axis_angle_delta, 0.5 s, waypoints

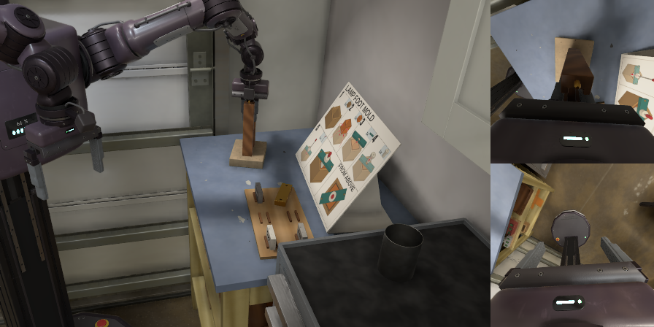R 304 -45 306, 0 0 -100, 0 -100 0, 110. L 198 666 150, 0 0 -100, 87 49 0, 24. Base. Camera 989 -444 774, -51 70 -51, 80 60 3

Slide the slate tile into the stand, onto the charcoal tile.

right position: 0.0 0.0 0.0; rotation: 0.44 -0.90 -0.02 0.1
left position: 0.0 0.0 1.3; rotation: -0.11 0.98 -0.19 0.1; gripper: 2.4
base: 0.0 0.0 0.0
